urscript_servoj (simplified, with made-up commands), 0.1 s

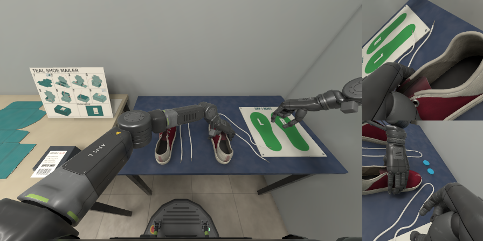R joints 40 74 -24 87 107 -80 -37, 436 -431 200, -13 12 -98, 71 71 0, 17, tips 15 24 124, 15 70 126, 6 43 74, -10 40 66, -21 39 60. L joints 76 -11 -95 50 102 -47 -41, 462 -219 35, 0 0 -100, 4 100 0, 96, tips 15 13 123, 21 -104 125, 4 -106 125, -13 -107 122, -28 -105 102. Torso joints 276. Base. Head 0 46. Camera 99 -4 603, 66 0 -75, 0 -100 0
right: servoj([0.6996, 1.2908, -0.4138, 1.5215, 1.8605, -1.4021, -0.6440])
right: rq_move(210)
right: set_thumb([0.015, 0.024, 0.124])
right: set_index([0.015, 0.070, 0.126])
right: set_middle([0.006, 0.043, 0.074])
right: set_ring([-0.010, 0.040, 0.066])
right: set_little([-0.021, 0.039, 0.060])
left: servoj([1.3247, -0.1903, -1.6588, 0.8736, 1.7736, -0.8228, -0.7137])
left: rq_move(0)
left: set_thumb([0.015, 0.013, 0.123])
left: set_index([0.021, -0.104, 0.125])
left: set_middle([0.004, -0.106, 0.125])
left: set_ring([-0.013, -0.107, 0.122])
left: set_little([-0.028, -0.105, 0.102])
set_torso([0.276])
set_base([0.000, 0.000, 0.0000])
set_head([-0.0006, 0.8000])

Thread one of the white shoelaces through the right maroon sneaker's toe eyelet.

right: rq_move(211)
right: set_thumb([0.015, 0.025, 0.125])
right: set_index([0.016, 0.069, 0.126])
right: set_little([-0.022, 0.039, 0.060])
left: servoj([1.3789, -0.1671, -1.6399, 0.9402, 1.7664, -0.8528, -0.6514])
left: set_index([0.021, -0.106, 0.125])
left: set_middle([0.004, -0.107, 0.125])
